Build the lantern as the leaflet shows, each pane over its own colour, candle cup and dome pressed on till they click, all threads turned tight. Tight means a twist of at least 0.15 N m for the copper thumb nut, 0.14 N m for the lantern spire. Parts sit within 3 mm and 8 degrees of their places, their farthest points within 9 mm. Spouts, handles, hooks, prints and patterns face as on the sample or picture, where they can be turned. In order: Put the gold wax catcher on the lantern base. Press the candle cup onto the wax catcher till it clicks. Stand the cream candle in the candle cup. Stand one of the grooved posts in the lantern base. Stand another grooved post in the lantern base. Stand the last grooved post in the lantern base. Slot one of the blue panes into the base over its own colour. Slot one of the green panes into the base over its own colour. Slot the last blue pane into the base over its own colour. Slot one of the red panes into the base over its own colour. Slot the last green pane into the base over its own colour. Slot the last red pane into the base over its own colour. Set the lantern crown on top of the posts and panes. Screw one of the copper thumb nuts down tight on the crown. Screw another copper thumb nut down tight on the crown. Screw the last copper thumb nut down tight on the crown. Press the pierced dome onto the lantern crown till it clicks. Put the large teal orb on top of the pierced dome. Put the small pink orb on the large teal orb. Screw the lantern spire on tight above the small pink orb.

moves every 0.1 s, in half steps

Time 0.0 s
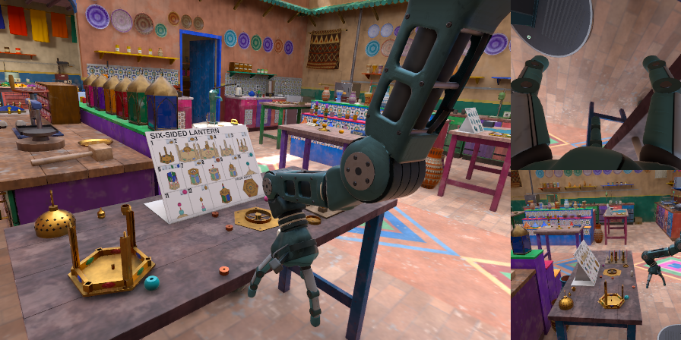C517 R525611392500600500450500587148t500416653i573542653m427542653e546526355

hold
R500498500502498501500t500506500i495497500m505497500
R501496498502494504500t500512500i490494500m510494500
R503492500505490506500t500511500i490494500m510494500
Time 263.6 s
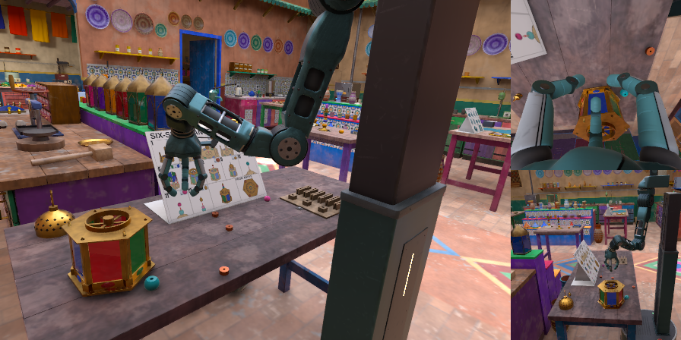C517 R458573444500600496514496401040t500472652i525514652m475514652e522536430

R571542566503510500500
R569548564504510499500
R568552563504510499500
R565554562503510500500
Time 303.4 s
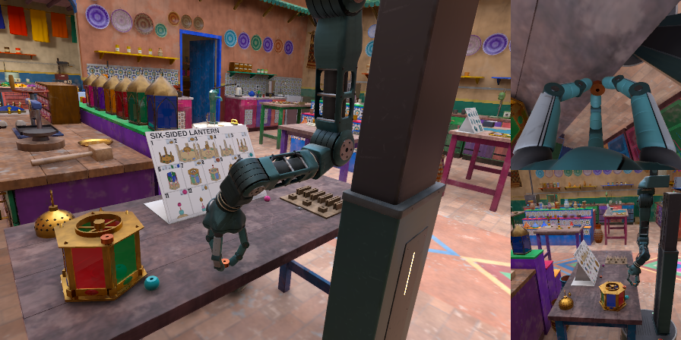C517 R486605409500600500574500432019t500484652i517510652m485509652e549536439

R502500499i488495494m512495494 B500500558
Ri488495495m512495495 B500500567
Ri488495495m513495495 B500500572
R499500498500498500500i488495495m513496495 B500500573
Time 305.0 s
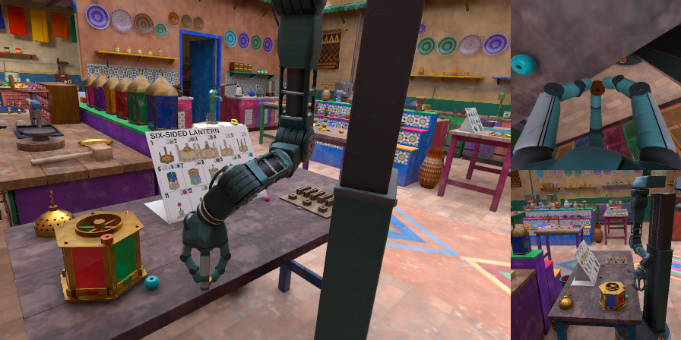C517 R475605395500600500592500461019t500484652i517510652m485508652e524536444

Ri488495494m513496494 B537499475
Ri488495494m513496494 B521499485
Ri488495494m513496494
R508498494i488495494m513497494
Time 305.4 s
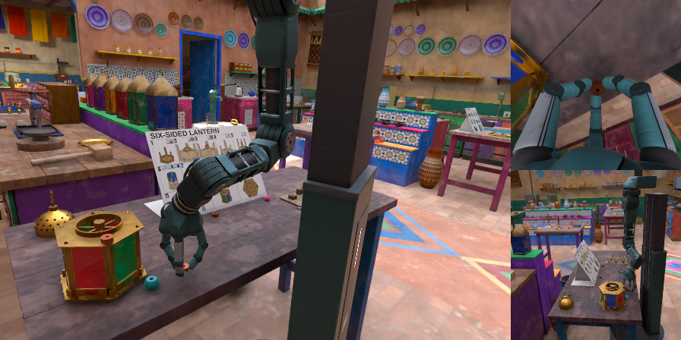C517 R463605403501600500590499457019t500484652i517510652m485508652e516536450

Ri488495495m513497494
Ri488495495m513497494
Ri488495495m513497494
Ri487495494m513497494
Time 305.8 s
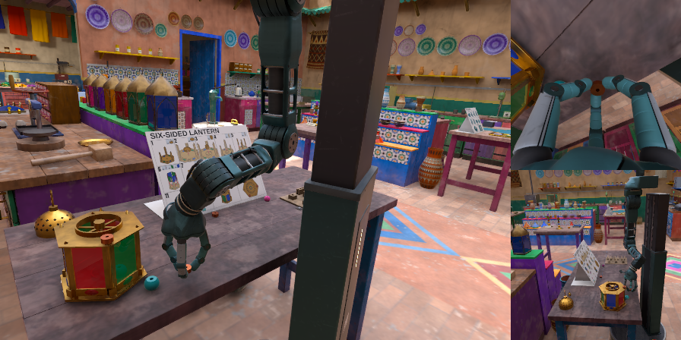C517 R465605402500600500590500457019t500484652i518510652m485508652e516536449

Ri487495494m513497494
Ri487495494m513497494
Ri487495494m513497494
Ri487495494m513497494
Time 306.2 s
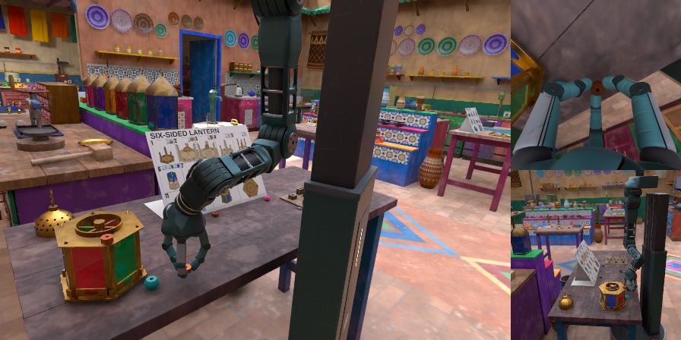C517 R465605402500600500590500457019t500484652i518510652m485508652e516536449

R498498501i487495494m513497494
R497490503500498500500i487495494m513497494
R494476507500496500500i487495494m513497494
R490454513500492500500i487495494m513497494
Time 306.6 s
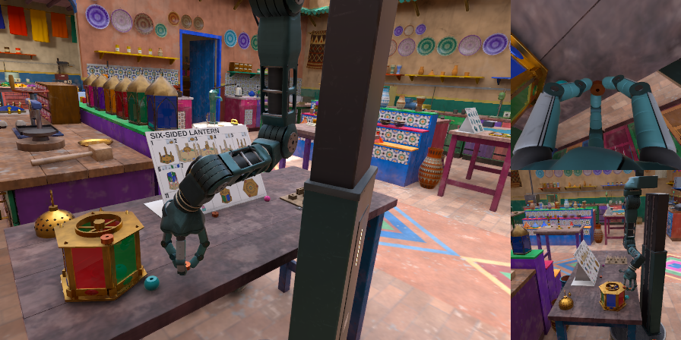C517 R464602403500600500591500458019t500484652i518510652m485508652e517536450

R484434518500488500500i487495494m513497494
R475420524500486500500i487495494m513497494
R467412525500486500500i487495494m513497494
R456414523500484500500t500505497i487495494m513497494
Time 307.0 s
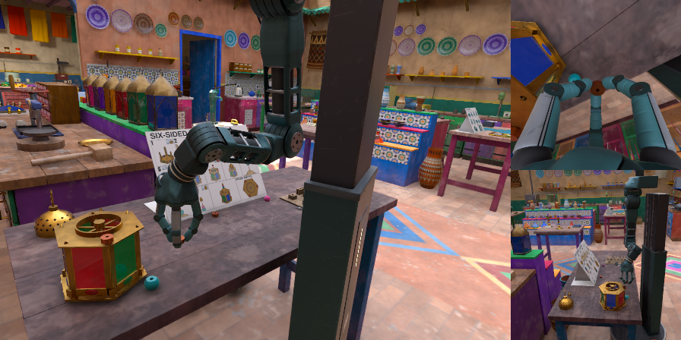C517 R460589407500600500594500466019t500484652i518510652m485508652e520536450

R444420522500484500500i487495494m513497494
R432430524502484499500i487495494m513497494
R421442525503484501500t500505498i487495494m513497494
R413458526501484502500i487495494m513497494
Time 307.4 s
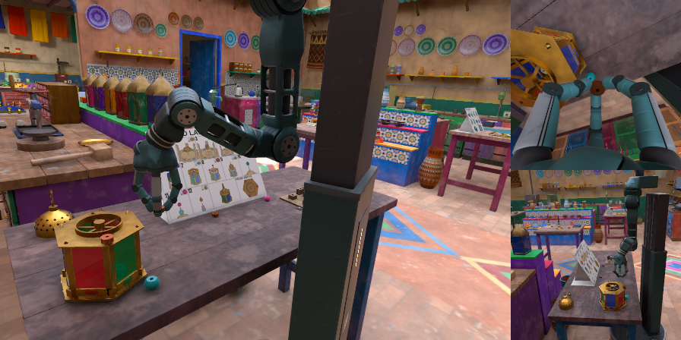C517 R445571412500600500598500478019t500484651i517510652m485508652e514537441

R410472528500484500500i487495494m513497494
R418490526500484500500i487495494m513497494
R432506520501486502500i487495494m513497494
R462518512501490502500i487495494m513497494
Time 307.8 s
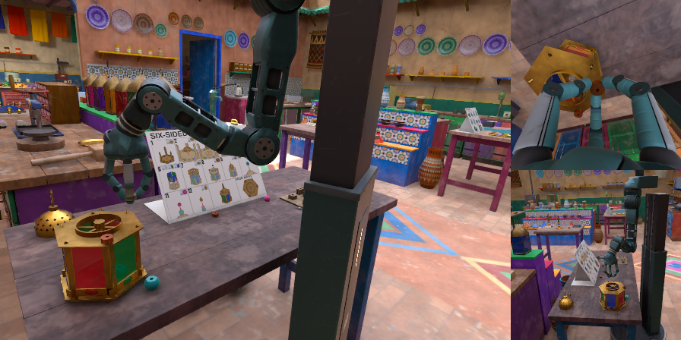C517 R428568418501600500599499489019t500484652i517510652m485508652e502537436

R489522505i487495494m513497494
R502516499i487495494m513497494
Ri487495494m513498494
R500500500i487495494m513498494
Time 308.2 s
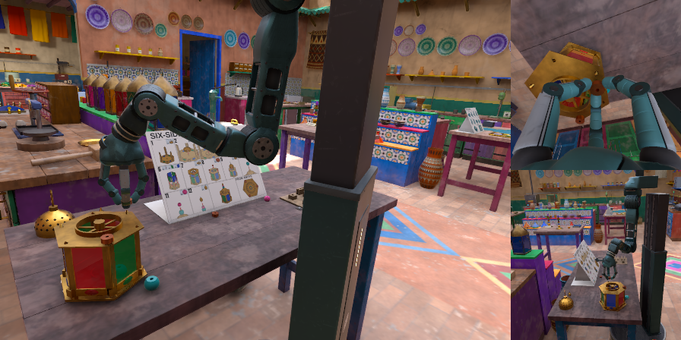C517 R426571418500600500600500491019t500484652i517510652m485508652e503537436

Ri487495495m513498495
Ri487495495m513498495
R498506505i487495495m513498495
R495510509i487495494m514497494
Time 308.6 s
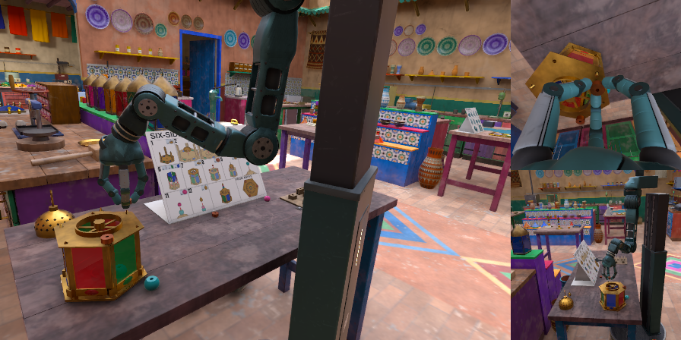C517 R426572419500600500600500491019t500484652i517510652m485509652e503537436

R494514511i487495494m514497494
R495512509i487495494m514497494
R497512503i487495494m514498494
R498512501i487495494m514498494
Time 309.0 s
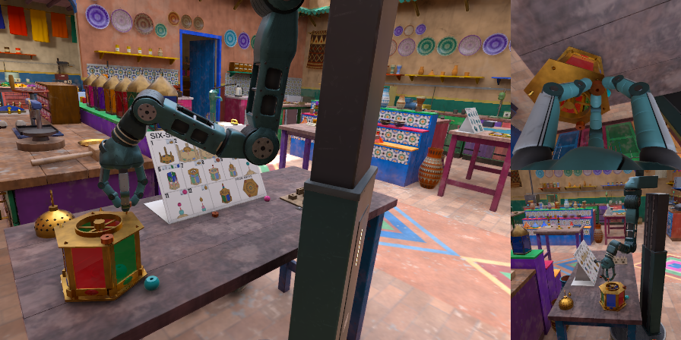C517 R425574420500600500600500491019t500484652i517510652m485509652e503537436

R500512500i487495494m514498494
R500510500i487495494m514498494
R503512501i487495494m513498494
R503514501i487495494m513498494
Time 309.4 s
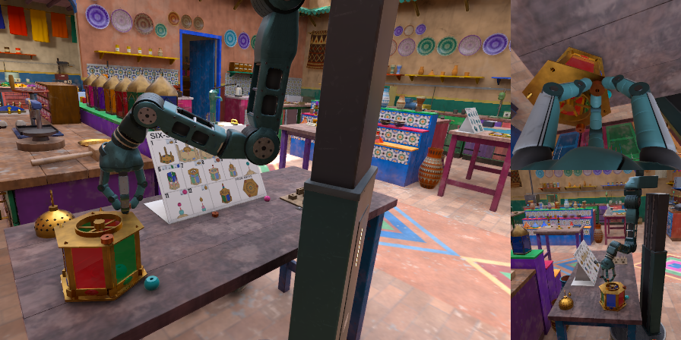C517 R425576420499600500600501491018t500484652i517510652m485508652e503537436

Ri487495494m513498495
R502512499i488495494m513498495
Ri488495495m513498496
Ri488495495m513498495
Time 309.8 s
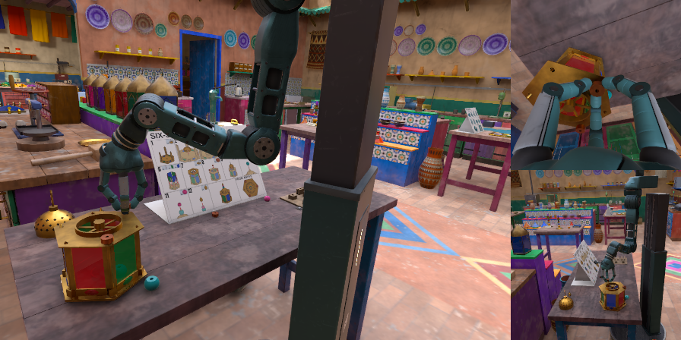C517 R425576420499600500600501491018t500484652i517510651m486508651e503537436

R503510501i488495495m513498495
R503504501i488495495m513498495
R502496499i488495495m513498495
R503486497i488495495m513498495
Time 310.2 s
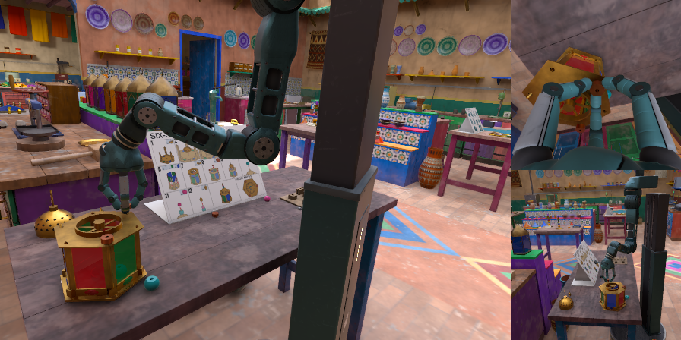C517 R425576420500600500600500491019t500484652i517510651m485508652e503537436

R504478494i487495495m513498495
R505476491i487495495m513498495
R505482491i487495494m513498495
R501490493i487495494m513498495
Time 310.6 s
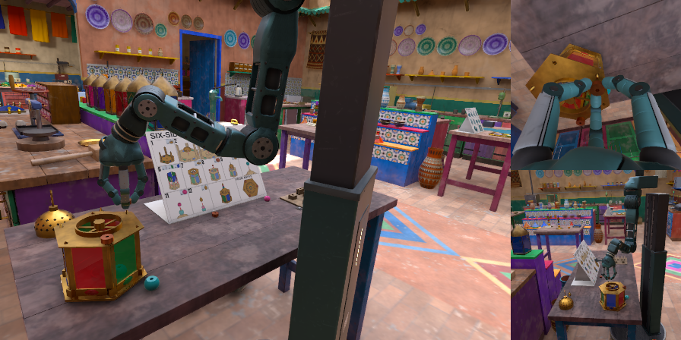C517 R426572419500600500600500491019t500484652i517510652m485509652e502537436

Ri487495494m513498495
Ri487495494m513498495
Ri487495494m513498494
R501502502i487495494m513498494
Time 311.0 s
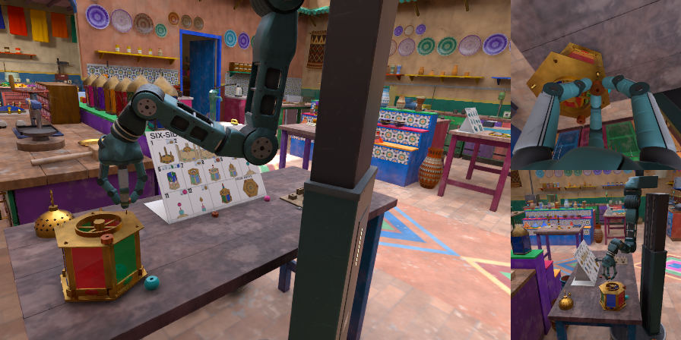C517 R426571418500600500600500491019t500484652i517510652m485509652e502537436

R500506504i487495494m513498494
R498510510i487495494m513498495
R496514510i487495494m513498495
R497514508i487495494m513498495
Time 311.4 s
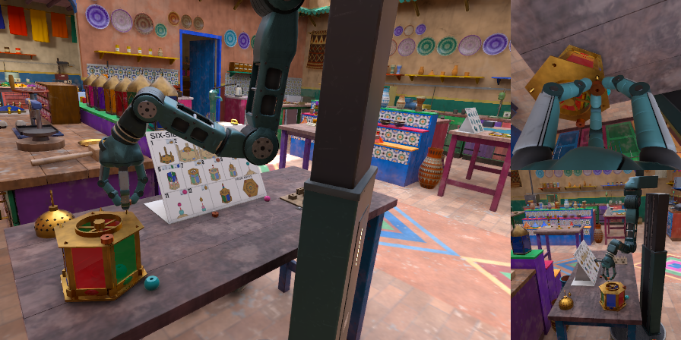C517 R425573420500600500600500491019t500484652i517510652m485509652e503537436

R498514505i487495494m513498495
R501512502i487495494m513498495
R500510500i487495494m513498495
R500510500i487495494m513498494
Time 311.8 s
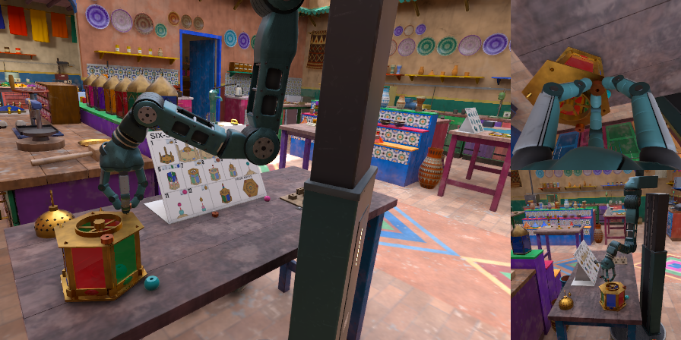C517 R425576420500600500600500491019t500484652i517510652m485509652e503537436

R500512500i487495494m513498494
R500510500i487495494m513498495
Ri487495494m513498495
Ri487496494m513498495
Ri487495494m514498494
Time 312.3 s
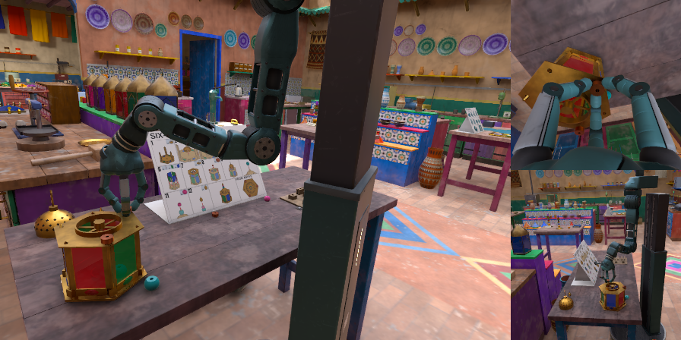C517 R425578420500600500600500491019t500484652i517510652m485509652e504537436

Ri487495494m514497494
Rt500504499i490497496m510498496
R503498503t500501500i497499499m504499499
R506494504t500499500i501500500m499500500
R504494505t500499499i501501500m499501500
R506496508t500499499i502501500m499501499
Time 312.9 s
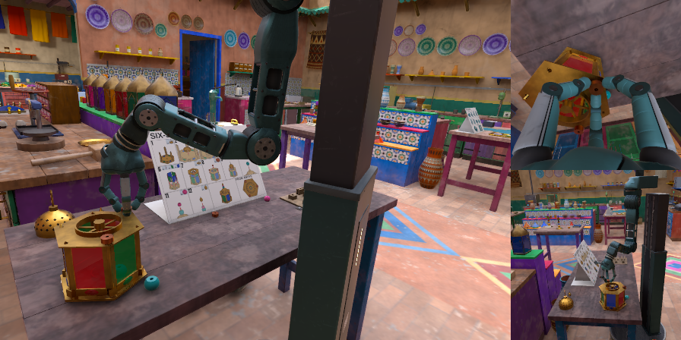C517 R426577420500600500600500491023t500481652i518510652m483510653e504537437

R519498524t500499499i503502500m499501499
R526498537t500498499m498501499
R502500519t500499499i501500500
R467500488t500498500m498501500
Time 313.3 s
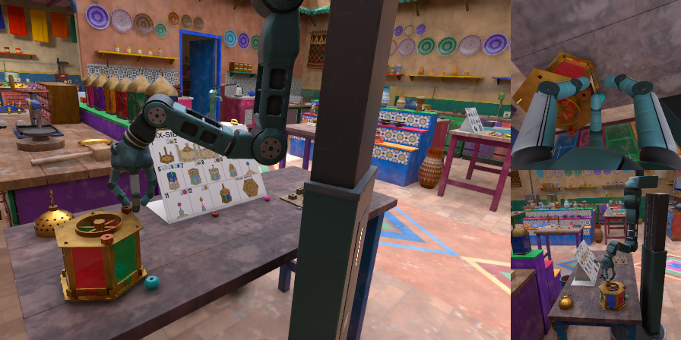C517 R428577425500600500600500491028t500479651i520512652m481511652e507537438

R446500475
R442500475
R479502476m505497498
R528500473t500499500
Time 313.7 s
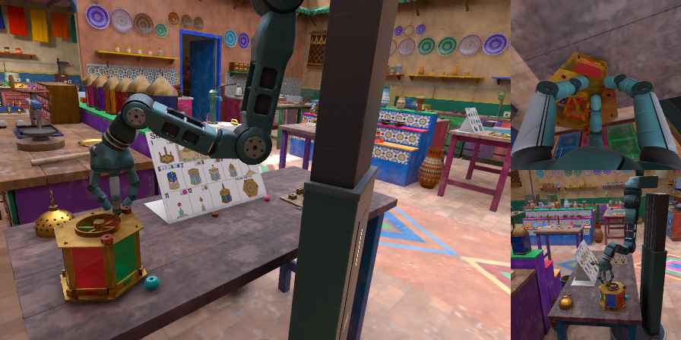C517 R420577420500600500600500491028t500478652i520512652m482511651e499537435

R551498465m498501501
R553500462
R532500493500500500500
R510502533
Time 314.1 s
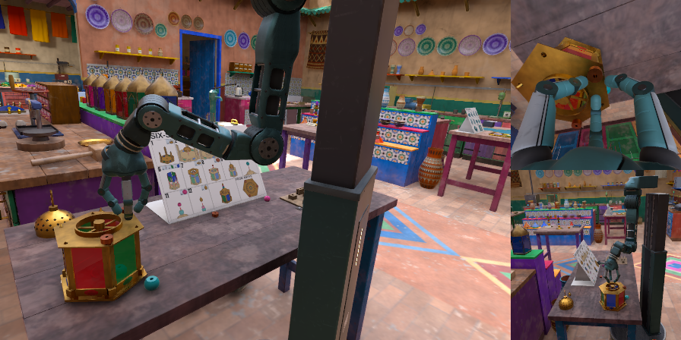C517 R429577416500600500600500492030t500477652i521512652m480512652e505537437

R501502558
R508504564t500502500
R494502531t500504499
R467498490i501500500
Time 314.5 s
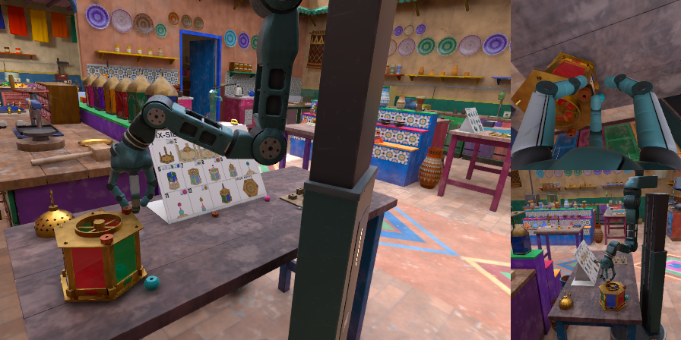C517 R428577425500600500600500491030t500476652i520512652m480512652e508538438

R447498473t500501500
R438498472t500500501
R476502475
R523502477t500499500
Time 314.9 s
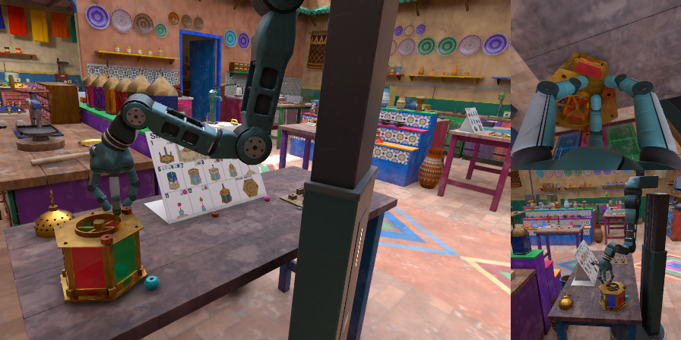C517 R420577420501600501600499492029t500476653i521512652m482510651e499537435

R543498484
R541498489i499499500m496503502
R520500500i497498500
R499502513i498499500
